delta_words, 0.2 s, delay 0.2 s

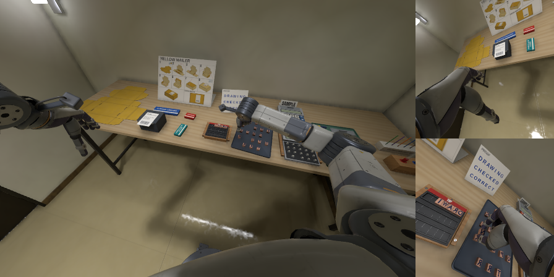R 171 506 556, 0 100 0, 31 0 95, 5, tips 15 31 124, 17 58 126, 6 44 67, -10 40 60, -21 40 55. L -374 317 303, 0 100 0, 26 0 -96, 96, tips 15 12 123, 21 -106 124, 4 -106 125, -13 -107 122, -28 -104 102. Base. Camera 574, 0 73 69, 100 0 0

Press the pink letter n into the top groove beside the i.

R left 83 up 3 away 41 ccw 2 close 5t502516495i502484494m500500497r500501497l500501497 L right 0 B500500500
